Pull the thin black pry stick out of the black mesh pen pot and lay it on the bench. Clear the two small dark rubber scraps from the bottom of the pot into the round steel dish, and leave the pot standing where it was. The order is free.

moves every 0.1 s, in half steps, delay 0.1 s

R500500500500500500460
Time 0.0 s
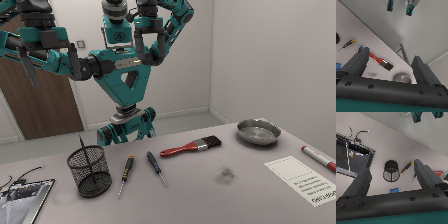C524 R424524371500600500568500573094e357489395 L485518423500600500568500573094e521475487

R504502494500514500460
R510502487500536500460
R515504479500554500460
R520508475500566500462
R521510472500572500500
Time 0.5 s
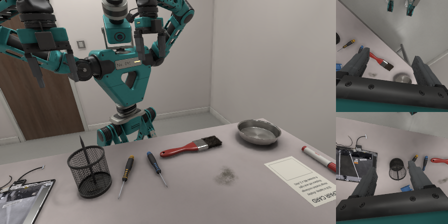C524 R427525367500600500591500542060e361483396 L485518423500600500568500573094e521475487

R518510471500572500500
R519510473500572500500
R519512473500574500500
R519514473499574498500
R519514473497574499500e526486496
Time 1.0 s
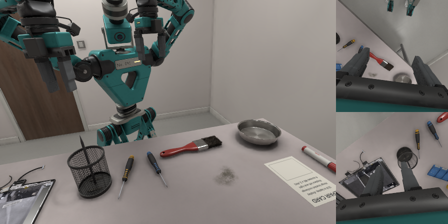C524 R433528359500600500596500473040e370476397 L485518423500600500568500573094e521475487

R518514475498574501500e524498486
R518516475500572500500e521504483
R516518476500572500500e519504484
R517518478500574500500e519504484
R517518478499574498500e518504486
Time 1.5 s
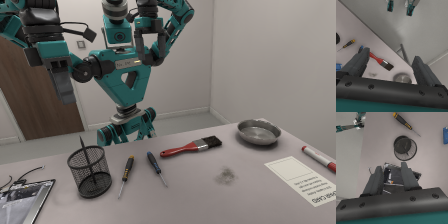C524 R438533352499600500556501417040e376476392 L485518423500600500568500573094e521475487

R515518479499574498500e516506487
R513518480500574500500e516506487
R512520482500574500500e516508485
R511522485500574500500e518502491
R511522485500574500500e514508488
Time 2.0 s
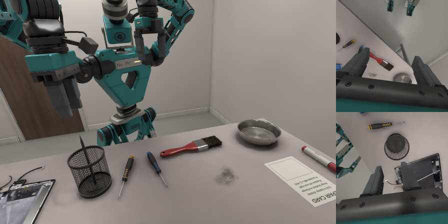C524 R441539347500600501487501401040e381477389 L485518423500600500568500573094e521476487

R511520485498574501500e513508488
R508522488500572500500e508510488
R507522491500574500500e510506492
R507522491500574500500e511500496
R506522493500572500500e506506493
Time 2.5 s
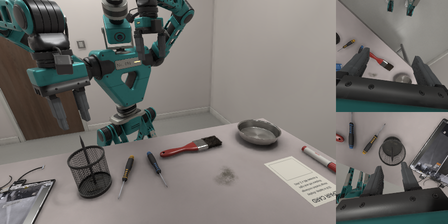C524 R444545343500600500421500438040e385479386 L485518423500600500568500573094e521475487

R504520494500568500500e504504494
R501518497500560500500e506498500
R502514499498550501500e500504496
R500510500500532500500e493512492
Re496508495
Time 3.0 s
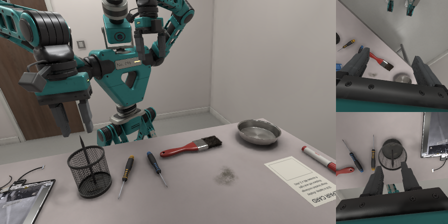C524 R445549343500600500403500478040e385481384 L485518423500600500568500573094e521475487

R500500500500502500500
hold
R500500500500500500497
R498514501500498500496
R499536503500496500500
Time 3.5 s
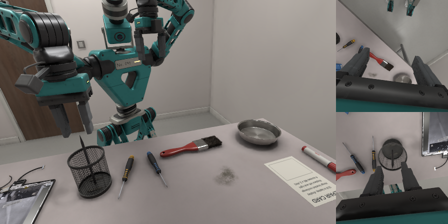C524 R444550343500600500402500478036e385481384 L485518423500600500568500573094e521475487

R499548503500494500497
R498548501
R500540500500498500497
R500530500
R500516500500500500497
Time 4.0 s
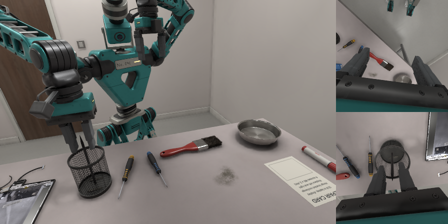C524 R444562343500600500403500475030e386485381 L485518423500600500568500573094e521475487

R500506500
R500502500500500500497
R500500500
R500500500500500500476
hold
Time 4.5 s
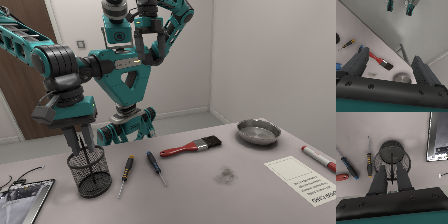C524 R444563343500600500403500475015e386485381 L485518423500600500568500573094e521475487

hold
hold
hold
hold
R495488493496496501500 L493516481499492507497
R490480485493492505500 L482532462499484513500
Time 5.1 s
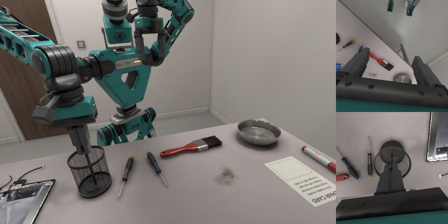C524 R444562343500600500403500475005e386484382 L485518423499600500567501574094e521476486

R484490476491494506500 L478540451497480519500
R482502473493496505500 L475542448496476523496
R487504477496496501500 L475540450497472525500
R490504487498498501500 L478536451495472526500
R490502487 L478532455495472526497
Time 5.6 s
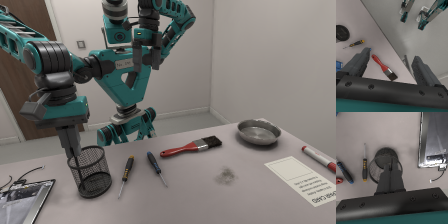C524 R440561337496600494405495470005e385485382 L479530409480598495547514587090e522485477

R489500483 L479530459495472526500e510524487
R488500481 L481528463495472526497
R486500482 L481526464497472525500
R488500481 L483524464497472525497
R490500485500498500500 L483524464495472526500
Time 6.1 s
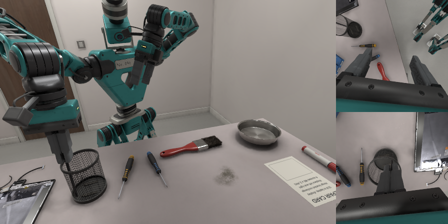C524 R437561332496600494405495470005e385486381 L473538398459590484517525595081e525493474

R497496508504490499500 L485522467495472526497
R505494533507480497500 L485520469495472526500
R509496555507478497500 L485520469497472525497
R508498562507480495500 L487520468497472525500
R503500540506488498500 L487518468495474524497
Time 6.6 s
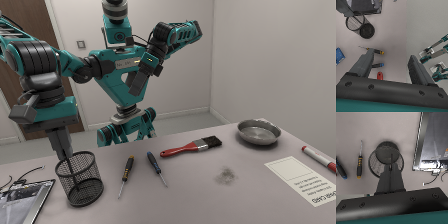C524 R437560340499600498410498457005e379486382 L469544389445577468484529595075e530500474

R502500514 L488518470495472524500
L488518470497472525497
R500500500 L489518472497472525500
L487516473495472526497e504512499
L489516472495472526500e499506496
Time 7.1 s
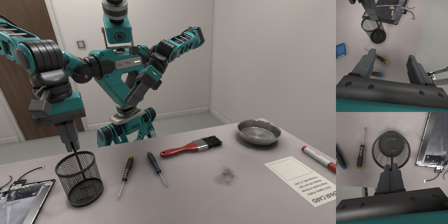C524 R438560343500600500411500454005e379486383 L465549380440562449453524585066e532505473

L491516471497472525497
L491516471497472525500
L490516474495474526497
L490516474495472524500
L490518474496474523497
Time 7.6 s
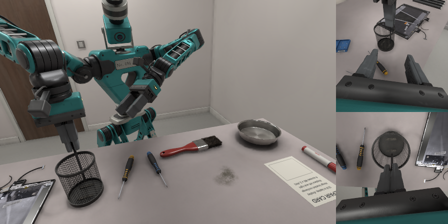C524 R438560343500600500411500454005e379486383 L463553373443545431428512568060e529506470

L492516475497476520500
L494514481499480518497
L494510485497484514500
L497506493499490507497
L499502498
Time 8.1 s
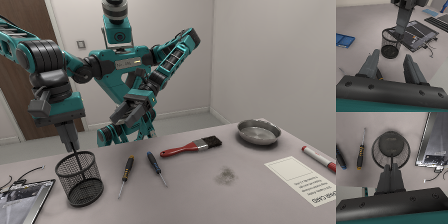C524 R438560343500600500411500454005e379486383 L461557367450534420415500553051e524505466

L500498500500500500497
L500500500
L502500499500500500497
hold
L500500500500500500497
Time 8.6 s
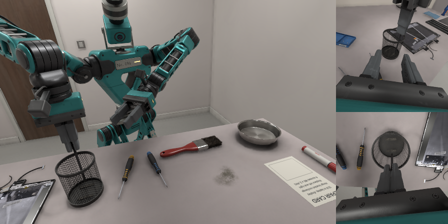C524 R438560343500600500411500454005e379486383 L461557367451534420415500552045e524505466

hold
L500500500500500500497
hold
R499500498500502500500 L500500500500500500497
R499498496501508502500
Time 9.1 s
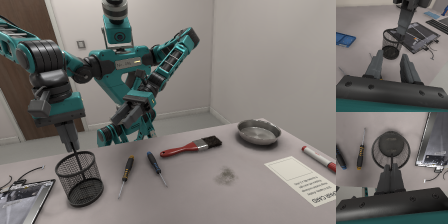C524 R438560343500600500411500454005e379486383 L461557367451534420415500552036e524505466

R498498494504516505500
R496502491506520509500
R494506490506522509500
R494510491505520507500
R497510493502516506500
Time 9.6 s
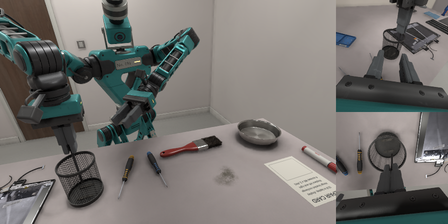C524 R437561341494600505405496470005e384486381 L461557367451534420415500552036e524505466

R500508496
R501506497498506501500
R500502496495516498500
R500500494492528497500
R501500491492532497500
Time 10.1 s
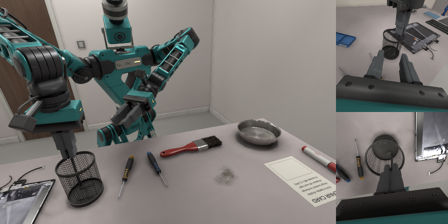C524 R436562340494600504402495483005e385485382 L461557367451534420415500552036e524505466

R503500492494530496500e494500500
R505498491496530495500 L500500500
R503500492496532495500
R506500493497532497500
R507500495499526498500
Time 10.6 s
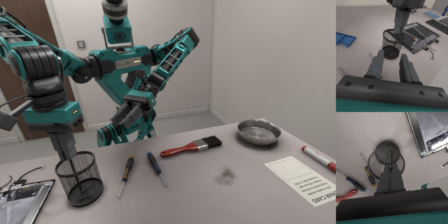C524 R437562337498600500401498514005e385484382 L461557367451534420415500552036e524505466

R503500497499514498500
R499496498
R498490501500500500500
R499490503501504502500
R500494506500512500500
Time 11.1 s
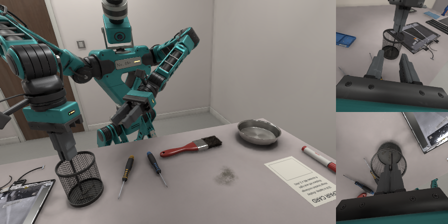C524 R438561337499600500403499524005e385483383 L461557367451534420415500552036e524505466

R502496510500520500500
R505498513500524500500
R505498513500526500500
R503498512501524497500
R502500510501520497500e492502501
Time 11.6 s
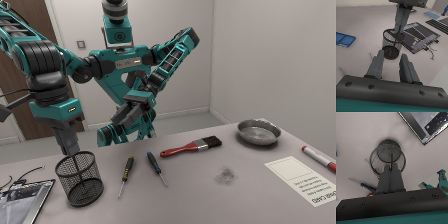C524 R439560340499600500410499543005e386480385 L461557367451534420415500552036e524505466

R501500504500510500500e493506499
hold
hold
R495498483505500496500
R491498463509502494500
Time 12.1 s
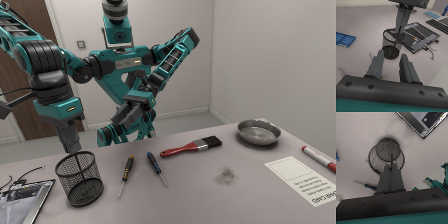C524 R439560340500600501413500549005e385482384 L461557367451534420415500552036e524505466

R489508457510502494500
R491514463509500494500
R495510476
hold
hold
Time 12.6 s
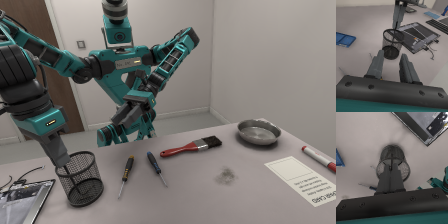C524 R437562331505600508413500550005e386487379 L461557367451534420415500552036e524505466

hold
R501504502
R501506504
R505504507
R507502512
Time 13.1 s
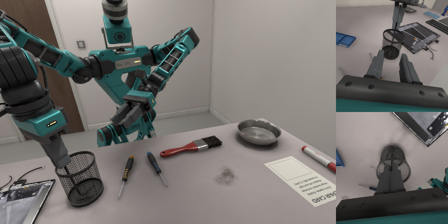C524 R437563332504600507413500550005e386487380 L461557367451534420415500552036e524505466

R509500516
R508500514
R506500510
R506500509
R503498507
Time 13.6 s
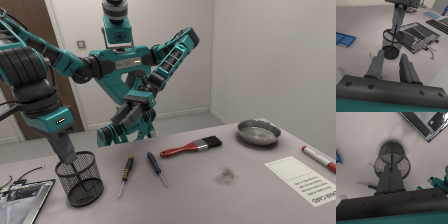C524 R439563335504600507413500550005e386486380 L461557367451534420415500552036e524505466

R502496506
R505492507
R506488509
R506486509
R504486511
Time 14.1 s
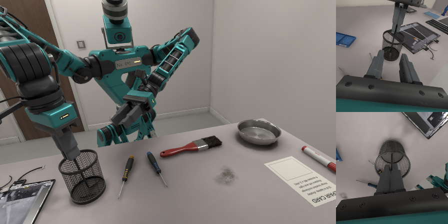C524 R440560337505600507413500550005e386484382 L461557367451534420415500552036e524505466

R507484512
R507484512
R508484514
R509486516
R511488517
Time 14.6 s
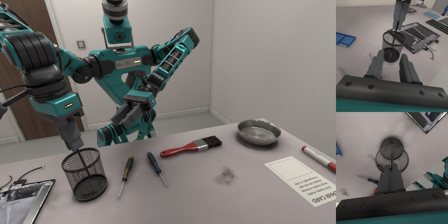C524 R442556341504600507413500550005e386482384 L461557367451534420415500552036e524505466

R511490517
R508494514
R507496512
hold
hold
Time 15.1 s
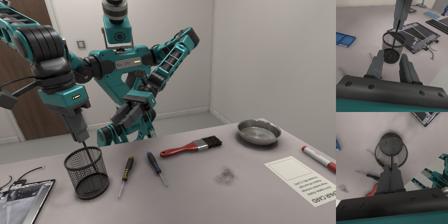C524 R444554345504600507413500550005e386480385 L461557367451534420415500552036e524505466

R500500500
hold
R501500502
R502498506
R504498509
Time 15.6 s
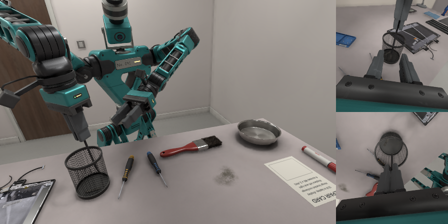C524 R445554345504600507413500550005e386480385 L461557367451534420415500552036e524505466

R505498513e496502500
R506498515e492508497
R506500515e491508495
R504500511e494506496
R503502507e497504497
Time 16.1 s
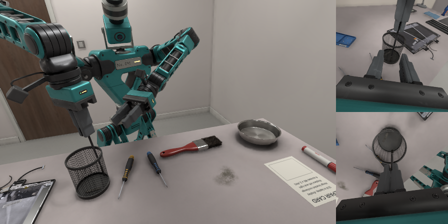C524 R446553349505600507413500550005e384481385 L461557367451534420415500552036e524505466

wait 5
R501500502
hold
hold
hold
hold
R501498502
R501496502
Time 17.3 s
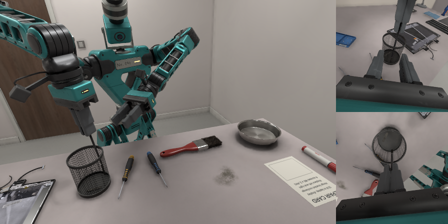C524 R447553350504600507413500550005e384481385 L461557367451534420415500552036e524505466

R499496498
R496498489504500499500
R491504482507500497500
R487520479512500493500
R488532481514500492500
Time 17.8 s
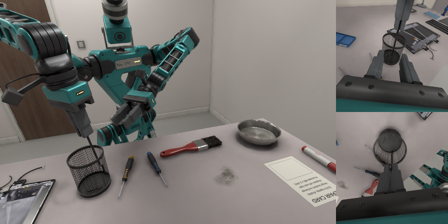C524 R445554346507599513413500550005e383484383 L461557367451534420415500552036e524505466

R491540484516500491500
R494538490514500492500
R495522493507500495500
hold
hold
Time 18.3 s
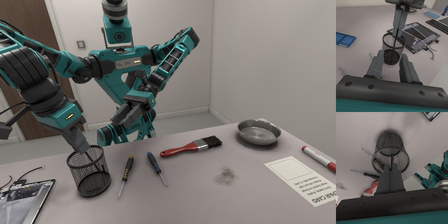C524 R443562344513597522413500550005e382490379 L461557367451534420415500552036e524505466

R500500500500500500500
R500502500
R503504503
R505506507
R505504507
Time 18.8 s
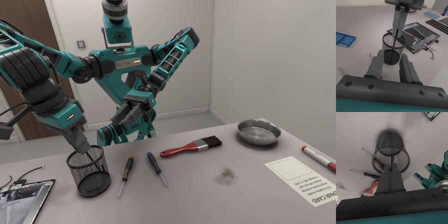C524 R444562344513597522413500550005e383490379 L461557367451534420415500552036e524505466

R502502506
R501500504
R501498502
R501494504
R501490504
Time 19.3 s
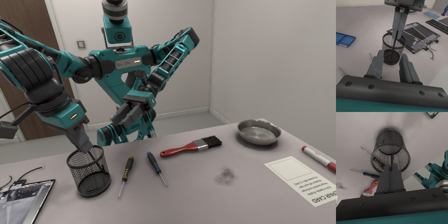C524 R444562346513597522413500550005e383490379 L461557367451534420415500552036e524505466

R501488504
R501486504
R503486503
R503488503
R501488504
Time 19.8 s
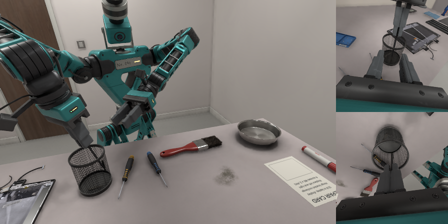C524 R445558346513597522413500550005e383488380 L461557367451534420415500552036e524505466

R501486504
R501486504
R501488504
R501488504
R503486503
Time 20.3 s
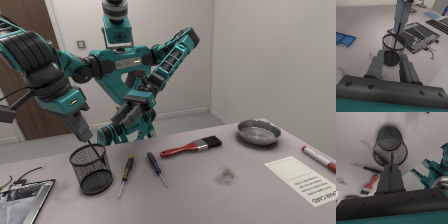C524 R445555347513597522413500550005e382487381 L461557367451534420415500552036e524505466

R503486503
R501486504
R501488504
R501488504
R501488504
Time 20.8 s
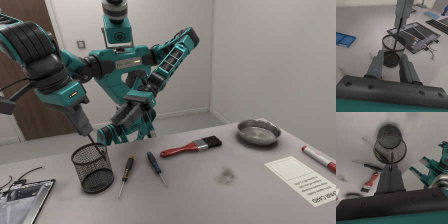C524 R446551348513597522413500550005e382486382 L461557367451534420415500552036e524505466

R501486504
R503486503
R503488501
R501488502
R501486504
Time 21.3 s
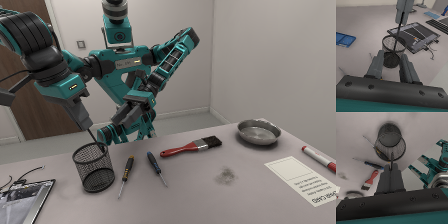C524 R446548349513597522413500550005e383484383 L461557367451534420415500552036e524505466

R501486504
R501488504
R501488504
R503486503
R503486503
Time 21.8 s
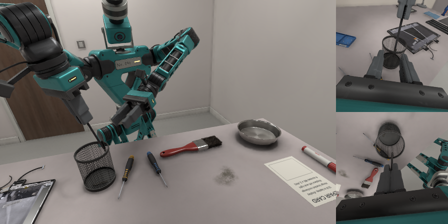C524 R447544350513597522413500550005e383483384 L461557367451534420415500552036e524505466

R501488504
R501488504
R501488504502500499500
R501488504
R501490504
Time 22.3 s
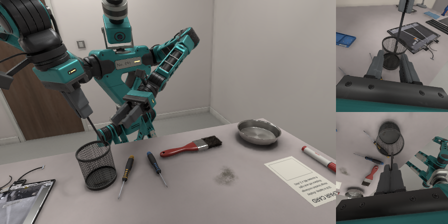C524 R447540351513597523413500550005e383482384 L461557367451534420415500552036e524505466

R503494501
hold
hold
hold
L481506486500500500497
L464514469500498500496
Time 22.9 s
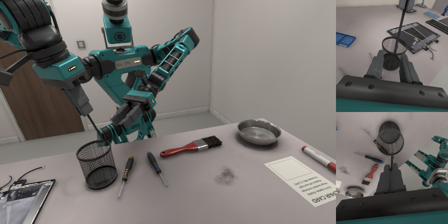C524 R448540351513597523413500550005e383481385 L460557367451534420415500552036e522506465

L462518464
L469516467500496500497
L481512473
L485506480500498500497
L494504490
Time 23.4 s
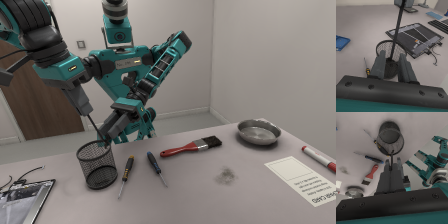C524 R448540351513597523413500550005e383481385 L452561358453534419414500550026e512509458

L499502496500500500497
L500500500
L500500500500500500497
L500500500
hold
